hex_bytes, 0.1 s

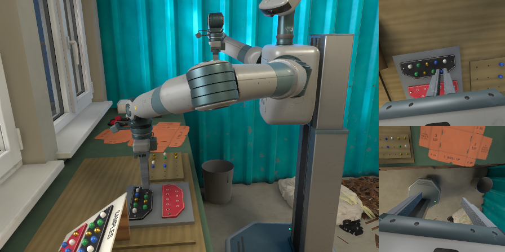R 127 201 1496, 0 100 0, 10 0 99, 128. L -157 473 896, 0 100 0, -7 0 100, 11. Base. Camera 537, -1 29 96, 100 3 0

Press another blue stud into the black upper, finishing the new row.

8008008008008008000007EF7FA83F800800800FF8800800800
